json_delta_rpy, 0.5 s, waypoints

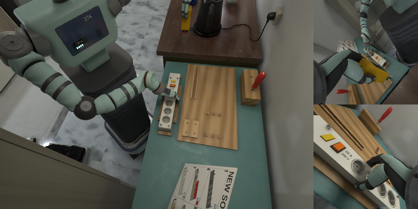R 379 162 42, -1 -1 -100, 81 58 -2, 55, tips 12 7 105, 17 74 105, 4 74 105. L 220 445 325, 0 0 -100, -44 90 0, 37, tips 13 -14 105, 17 -64 105, 4 -63 105. Base. Camera 731 -160 819, -42 28 -86, 68 73 -9

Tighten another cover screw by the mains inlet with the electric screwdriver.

{"right": {"position": {"x": -0.4, "y": -0.4, "z": -1.7}, "rotation": {"roll": 0.1, "pitch": 0.0, "yaw": 0.0}, "grip": 0.49, "thumb": {"thumb_x": 1.1, "thumb_y": 23.8, "thumb_z": -3.1}, "index": {"index_x": -0.5, "index_y": -15.0, "index_z": -1.0}, "middle": {"middle_x": -0.4, "middle_y": -7.2, "middle_z": -1.1}}, "left": {"position": {"x": -0.4, "y": 0.1, "z": 1.4}, "rotation": {"roll": 0.0, "pitch": 0.0, "yaw": 0.1}, "grip": 0.27, "thumb": {"thumb_x": 2.5, "thumb_y": -23.0, "thumb_z": -5.0}, "index": {"index_x": 0.5, "index_y": 16.7, "index_z": -3.9}, "middle": {"middle_x": 1.0, "middle_y": 5.0, "middle_z": -1.4}}, "base": {"forward": 0.0, "left": -0.1, "turn_left": 0.0}}
